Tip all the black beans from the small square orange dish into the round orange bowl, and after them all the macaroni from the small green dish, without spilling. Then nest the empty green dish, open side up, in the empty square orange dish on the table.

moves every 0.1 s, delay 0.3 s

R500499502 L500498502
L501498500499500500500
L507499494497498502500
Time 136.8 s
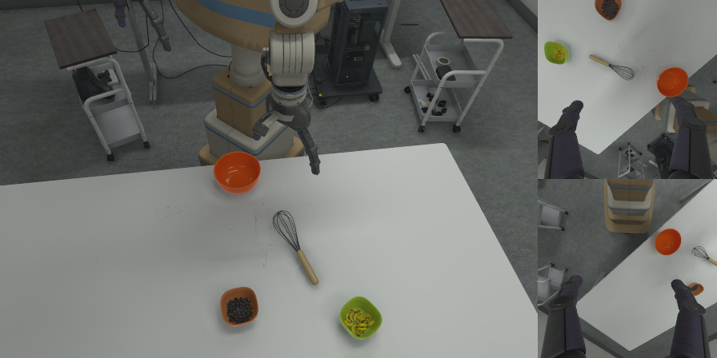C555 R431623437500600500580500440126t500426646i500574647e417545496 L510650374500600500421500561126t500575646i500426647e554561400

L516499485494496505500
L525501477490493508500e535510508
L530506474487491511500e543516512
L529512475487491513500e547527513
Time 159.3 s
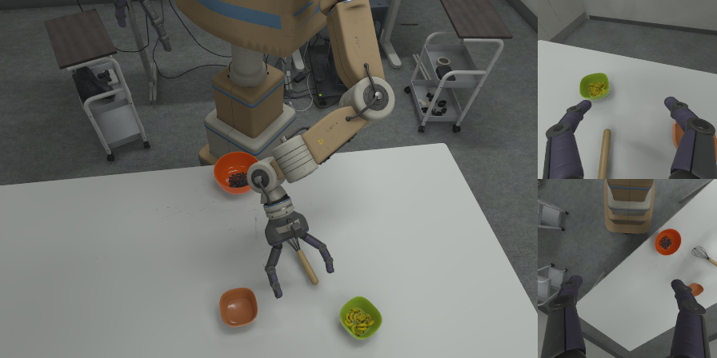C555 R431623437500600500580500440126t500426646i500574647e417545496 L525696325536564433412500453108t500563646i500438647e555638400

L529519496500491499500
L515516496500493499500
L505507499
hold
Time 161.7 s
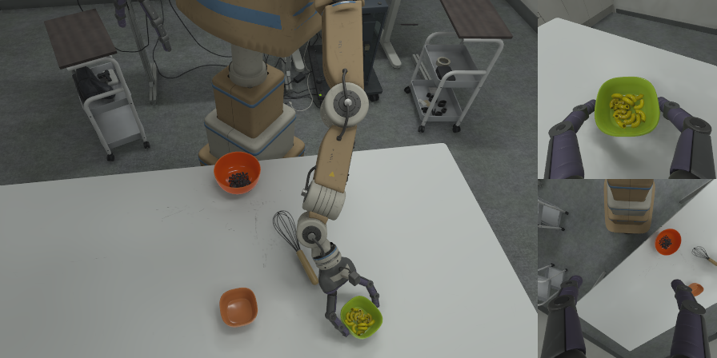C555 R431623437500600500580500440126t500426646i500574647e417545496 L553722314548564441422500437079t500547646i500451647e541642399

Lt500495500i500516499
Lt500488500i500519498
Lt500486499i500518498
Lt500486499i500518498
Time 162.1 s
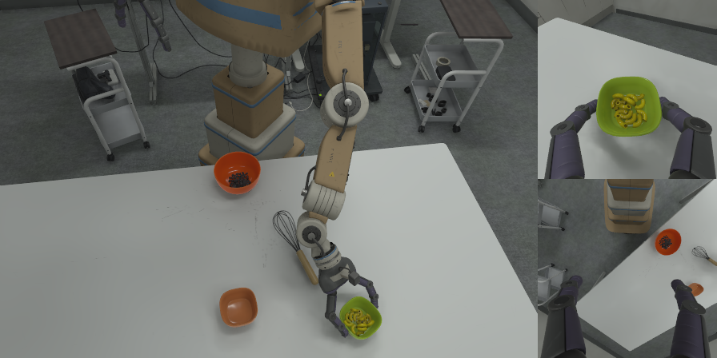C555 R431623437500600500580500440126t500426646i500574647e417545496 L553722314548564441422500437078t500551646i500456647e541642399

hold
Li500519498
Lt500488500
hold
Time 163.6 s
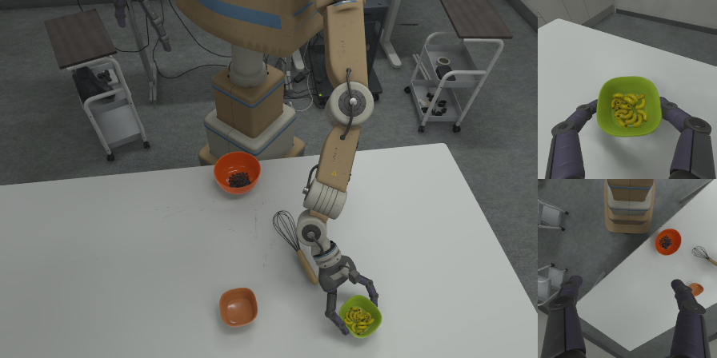C555 R431623437500600500580500440126t500426646i500574647e417545496 L552719314548564441422500437076t500549646i500456647e548640399

L477462532500506500500
L473467536500507499500
L470472539501507499500
L469478540501506500500
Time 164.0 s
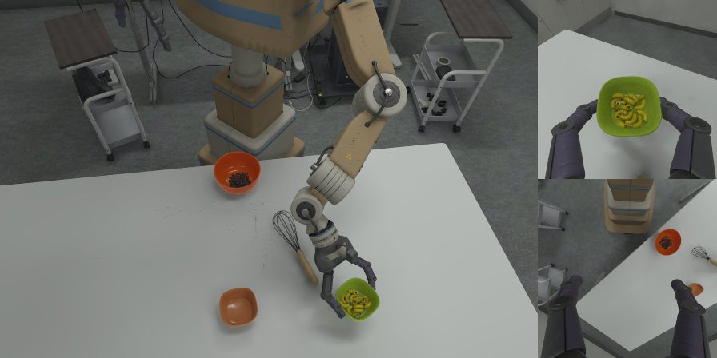C555 R431623437500600500580500440126t500426646i500574647e417545496 L545702324544565438419499442076t500549646i500456647e562636401

L469481541500505500500e482547534
L469484542501505503500e480547543
L470487544502504506500e476541543
L469489546503504507500e473534542
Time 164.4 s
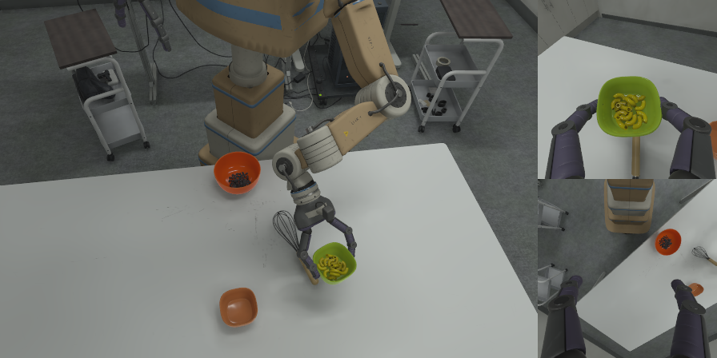C555 R431623437500600500580500440126t500426646i500574647e417545496 L531692341537565433413499451076t500549646i500456647e560651412

L468491546503505507500e473526539
L467494545503505508500e474520535
L466495544503505508500
L467497544503505507500
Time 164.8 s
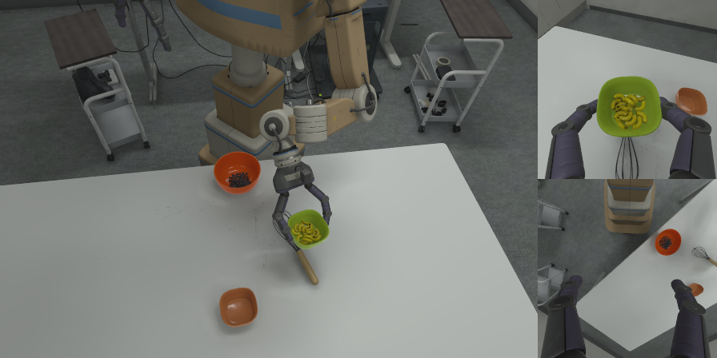C555 R431623437500600500580500440126t500426646i500574647e417545496 L518687359525570433410492458076t500549646i500456647e549666431

L468499544504504507500
L467500544504505508500
L467501544504505508500
L467504544504505508500
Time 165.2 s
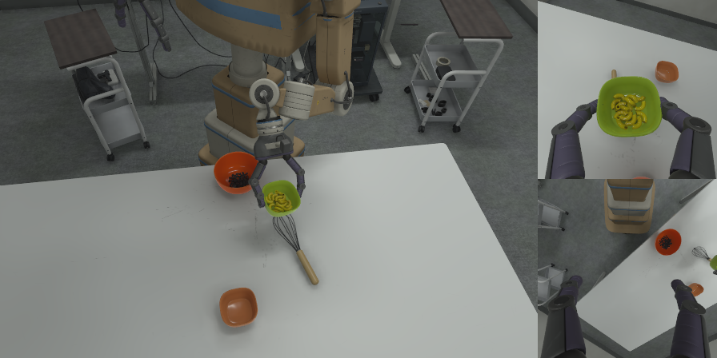C555 R431623437500600500580500440126t500426646i500574647e418545496 L505686376513575435408484463076t500549646i500456647e540672445

L468505542505505508500e489502520
L468507543505505508500e490501519
L468509543505506508500e493500514
L468512542505506508500e496500510
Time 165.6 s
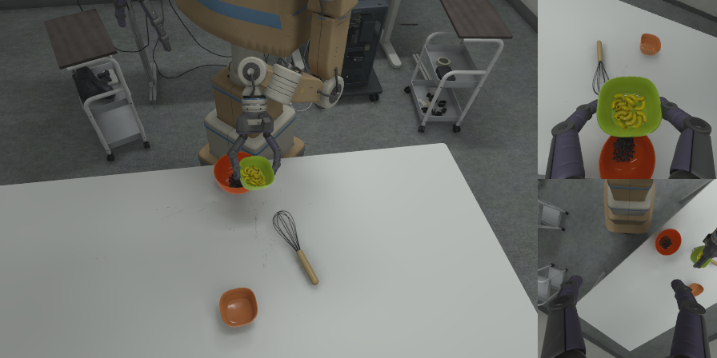C555 R431623437500600500580500439126t500426646i500574647e418545496 L490688394499579439408475469076t500549646i500456647e536673455

L470513540506506508500e500500500
L474513535506505507500e504500491
L481512526505504505500
L487510518503503504500
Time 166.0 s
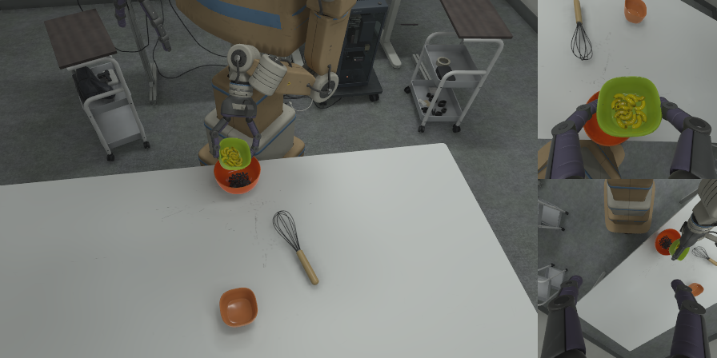C555 R431623437500600500580500440126t500426646i500574647e418545496 L475693413484582445410466474076t500549646i500456647e534673459

L491506512502502503500e502500491
L495503507e502500493
L499500503501501500500
hold
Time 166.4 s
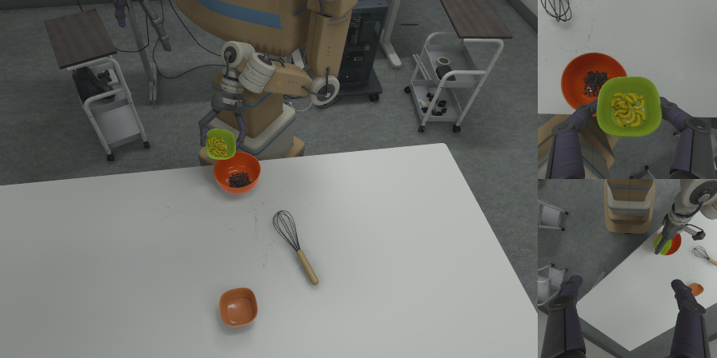C555 R431623437500600500580500440126t500426646i500574647e418545496 L467698423476584451411460477076t500549646i500456647e535673455

hold
hold
hold
L500500501
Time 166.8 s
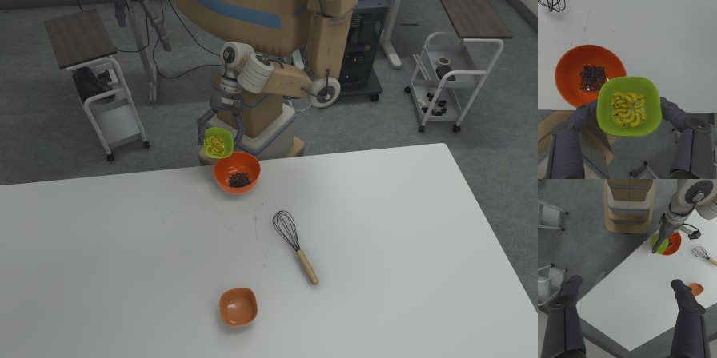C555 R431623437500600500580500440126t500426646i500574647e418545496 L466698424475584452411460477076t500549646i500456647e535673455

L500501500
hold
hold
hold
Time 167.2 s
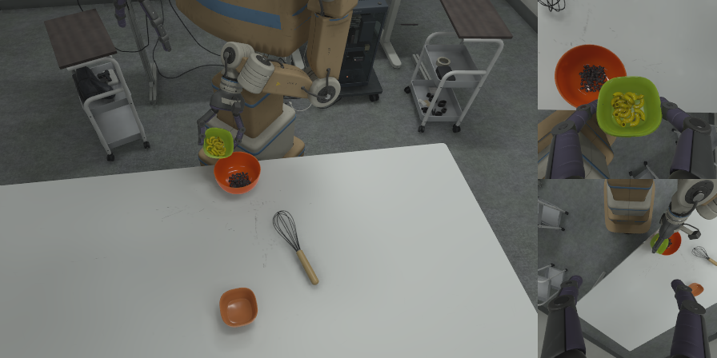C555 R431623437500600500580500440126t500426646i500574647e418545496 L466699424475584452411460477076t500549646i500456647e536673454

hold
hold
L501498500501500502500
L502498500503500505500
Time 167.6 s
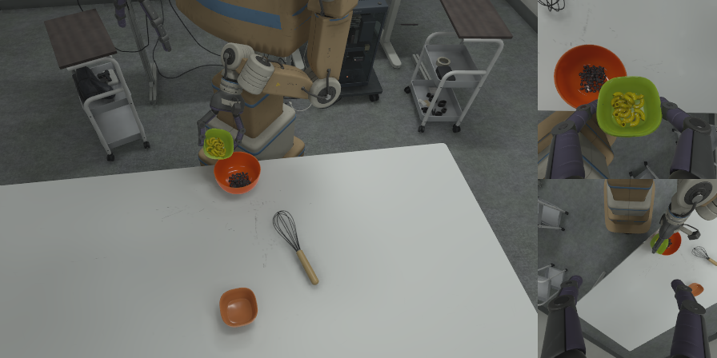C555 R431623437500600500580500440126t500426646i500574647e418545496 L466699424475584452411460477076t500549646i500456647e536673454

L502499500505500507500
L503499499507500509500
L504500498508500511500
L504501498509500513500
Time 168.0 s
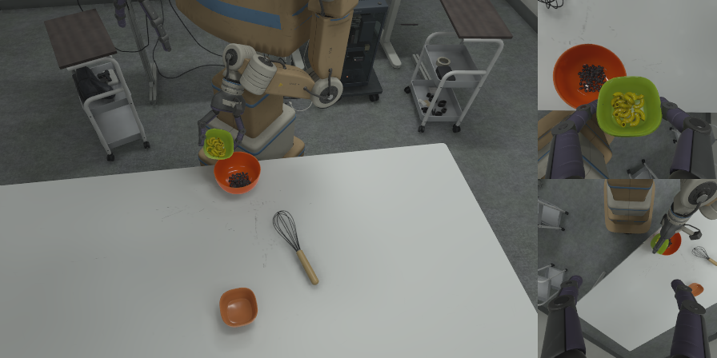C555 R431623437500600500580500440126t500426646i500574647e418545496 L467699423471584455413457476076t500549646i500456647e539673454

L504501498508500511500
L503500499505500508500e520494482
L501500500505500507500e524488461
L501501501505501506500e534480455
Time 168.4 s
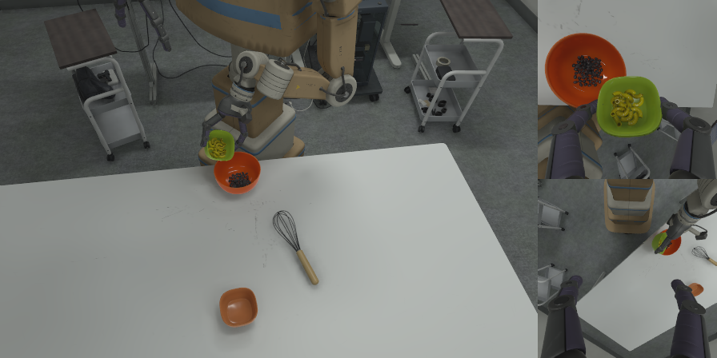C555 R431623437500600500580500440126t500426646i500574647e418545496 L468700422455583466422446469076t500549646i500456647e550672454

L504502499506501507500e541475464
L507502497508500511500e541476481
L507501496510500514500e537478493
L506501496510500515500e532480499
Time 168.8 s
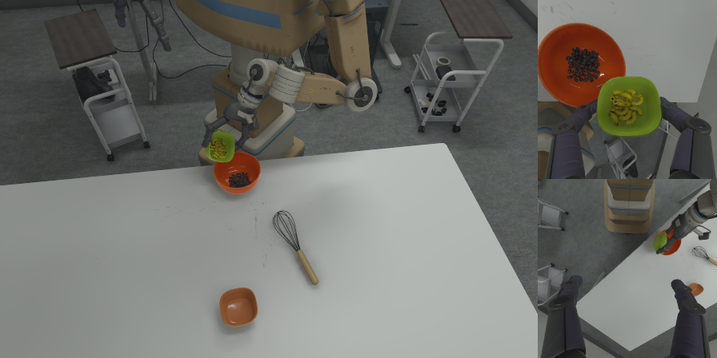C555 R431623437500600500580500440126t500426646i500574647e418545496 L468700422448581472427441465076t500549646i500456647e563664438

L506500496510500516500e528481501
L507500495511500516500e524483501
L507500496511500515500e519485502
L507499496511500515500
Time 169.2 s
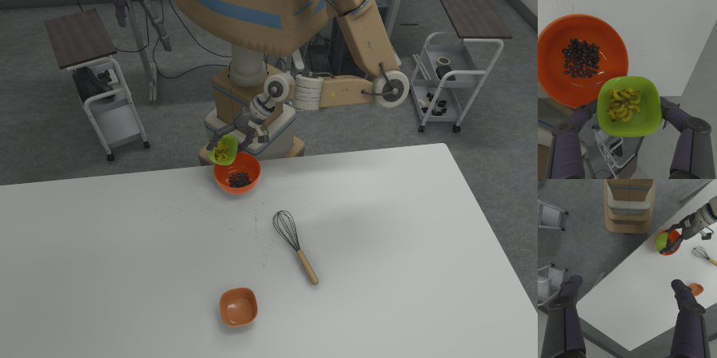C555 R431623437500600500580500440126t500426646i500574647e418545496 L471701420433572483440433456076t500549646i500456647e578655436

L506499497510500515500
L506500497510500514500
L506499497510500514500
L506498497510500514500e502497498
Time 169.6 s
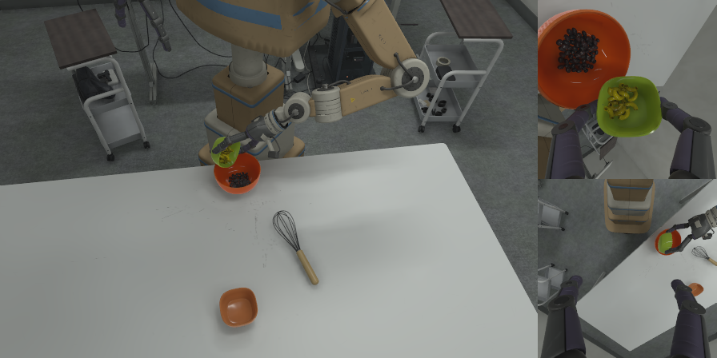C555 R431623437500600500580500440126t500426646i500574647e418545496 L474701418418557494456430444076t500549646i500456647e585649437

L506499496510500514500
L506499496510500513500
L506499497510500513500
L506499497509500513500
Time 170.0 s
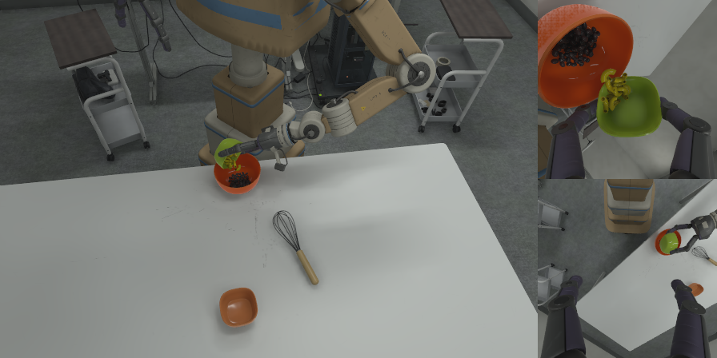C555 R431623437500600500580500440126t500426646i500574647e417545496 L476701416408539501470431434076t500549646i500456647e586648437

L506499497509500513500
L506499497509500513500
L506500497509500512500
L504500498507500509500
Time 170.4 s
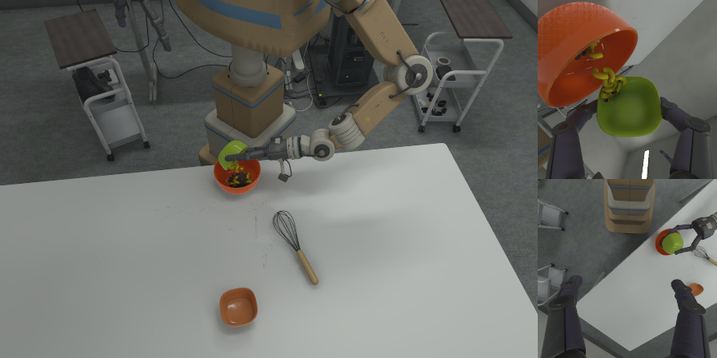C555 R431623437500600500580500440126t500426646i500574647e417545496 L479701414402519505484437424076t500549646i500456647e584651438

L502499499505500507500
L502499500503500505500
L501499500502500503500
hold
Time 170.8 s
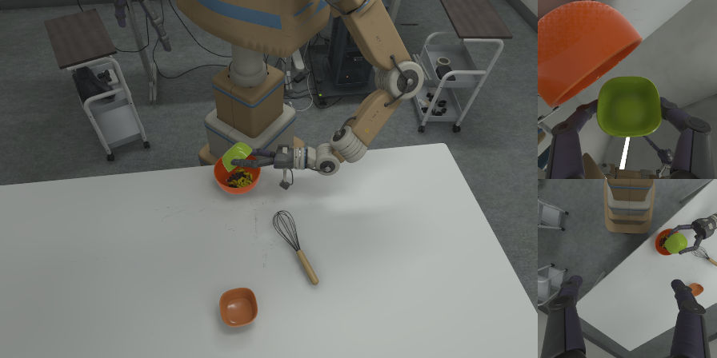C555 R431623437500600500580500440126t500426646i500574647e417545496 L481701412400502506493445417076t500549646i500456647e579655438

hold
L500496501499500498500
L500494501497500496500
L500491501494500493500
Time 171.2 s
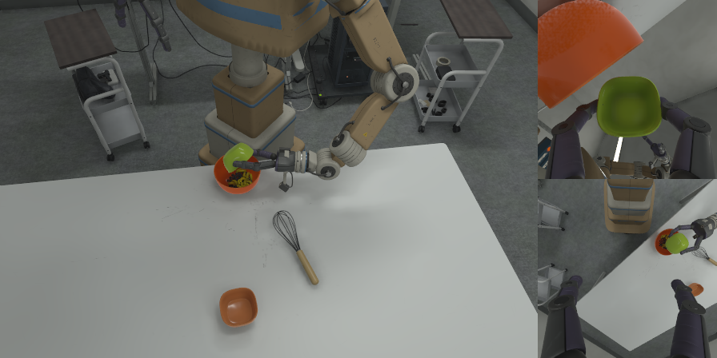C555 R431623437500600500580500440126t500426646i500574647e417545496 L482701412400498506496447415076t500549646i500456647e578655438

L500489500492500490500
L500488499491500487500
L500488498490499486500
L500489496489499486500
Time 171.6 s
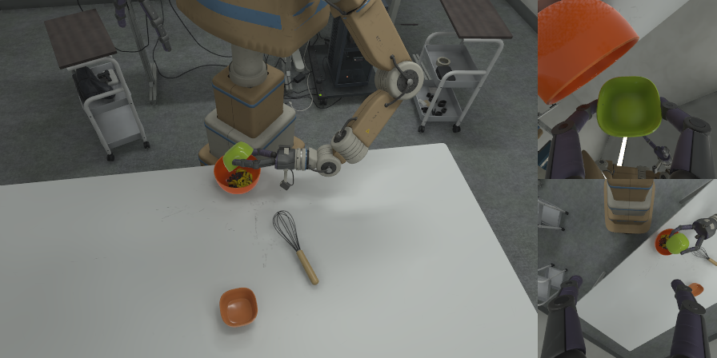C555 R431623437500600500580500440126t500426646i500574647e418545496 L482699412400507506491443418076t500549646i500456647e583651438

L500490494489500486500
L499491492489500485500
L499493490489499486500
L499494489489499486500
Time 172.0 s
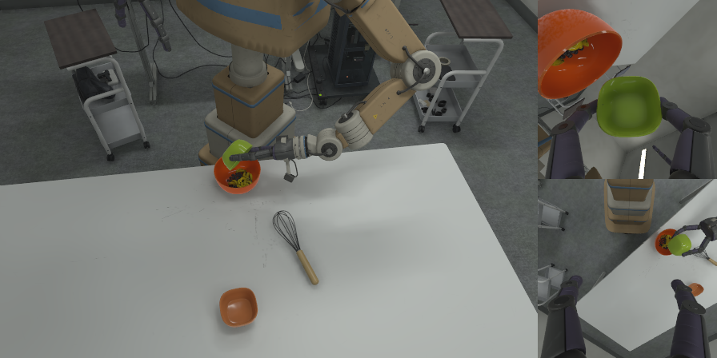C555 R431623437500600500580500440126t500426646i500574647e417545496 L482695410404528503478434428076t500549646i500456647e590643435

L499494487489500485500
L500495485489500485500
L500497484490499486500
L500499482490499485500
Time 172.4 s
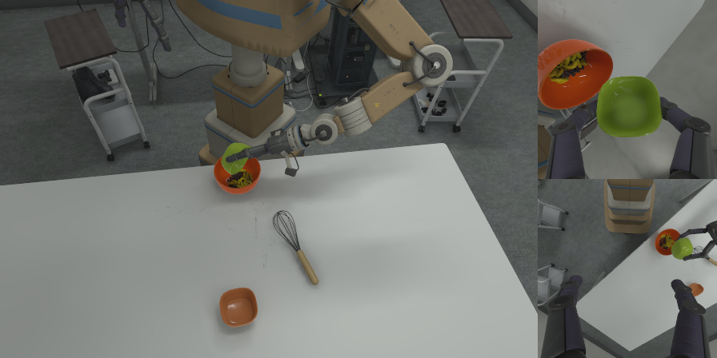C555 R431623437500600500580500440126t500426646i500574647e417545496 L482693404414551495461429441076t500549646i500456647e590637428

L499499480490499485500
L499499478489499485500
L500500477489500485500
L500501475489500484500
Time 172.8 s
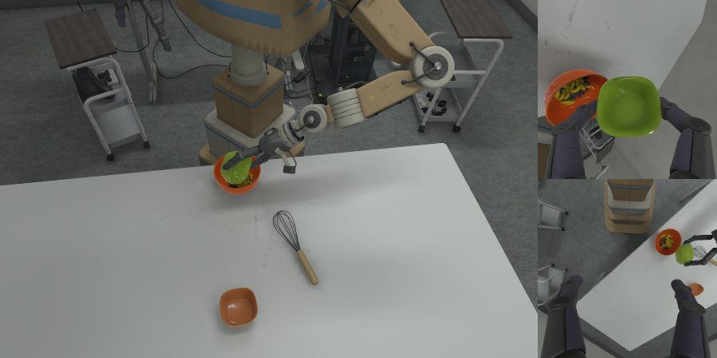C555 R431623437500600500580500440126t500426646i500574647e417545496 L482693396426566486448431449076t500549646i500456647e586636420

L499502475490499485500
L499502473490499485500
L499502473490499485500
L500503473489499485500
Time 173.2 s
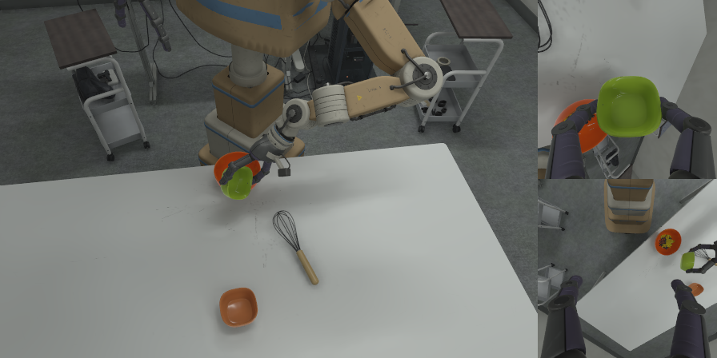C555 R431623437500600500580500440126t500426646i500574647e417545496 L483695385443578474433437460076t500549646i500456647e576639412

L500504473489499484500
L499504473490499484500
L499504472490499485500
L499505474490499485500
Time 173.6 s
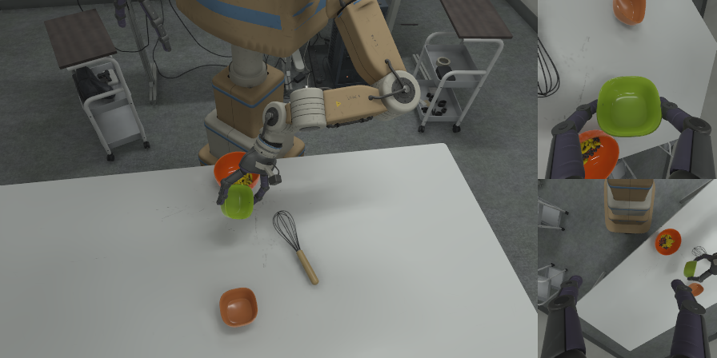C555 R431623437500600500580500440126t500426646i500574647e418545496 L483697371461583461421448468076t500549646i500456647e562642406

L499505475489499485500
L499506476489500485500
L499506477490499485500
L500504482492499488500
